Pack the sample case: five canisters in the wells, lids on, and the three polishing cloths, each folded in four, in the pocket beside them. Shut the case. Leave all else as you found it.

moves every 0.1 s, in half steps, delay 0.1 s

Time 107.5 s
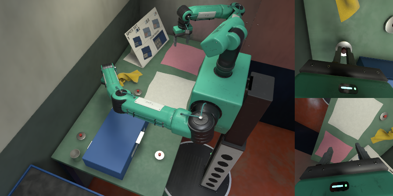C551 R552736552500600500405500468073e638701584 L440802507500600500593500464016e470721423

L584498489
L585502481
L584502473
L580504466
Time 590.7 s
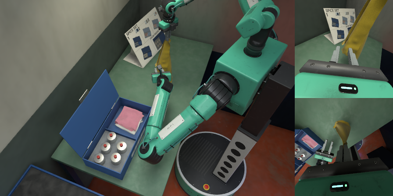C551 R529714533502600498576500565002e613624558 L515754514486531594599500515026e505753373

L498506538503504500500e509536537
L498506538503504500500e512536538
L498506536503504500500e512534538
L498504536503504500500e504524537
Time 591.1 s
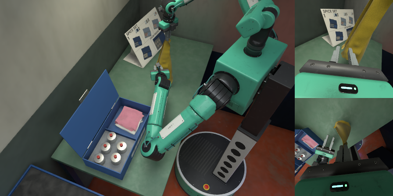C551 R529714533502600498576500565002e613624558 L514755521489529595599500512026e508761380

L499504533501504502500e496512532
L501504529501504502500
L502504523
L501504519
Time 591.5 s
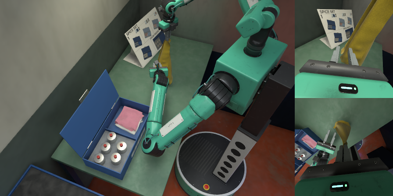C551 R529714533502600498576500565002e613624558 L513757529492528596600500509026e508765387

L500504517
L501504519
L501504519
L503502518
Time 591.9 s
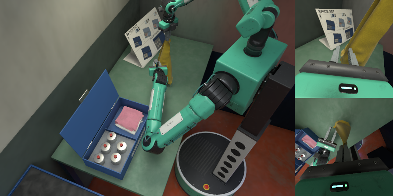C551 R529714533502600498576500565002e613624558 L513758533492528596600500508026e509767391

L503502518
L503504518
L503504518
L502504516
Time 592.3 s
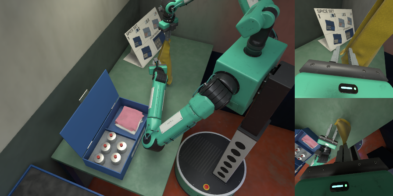C551 R529714533502600498576500565002e613624558 L513759537492528596600500508026e509768395

L500502514
L501500509
L502498503
hold
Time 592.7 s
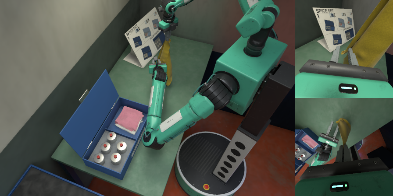C551 R529714533502600498576500565002e613624558 L512760540492528596600500508026e509769398

L503498500
hold
hold
hold
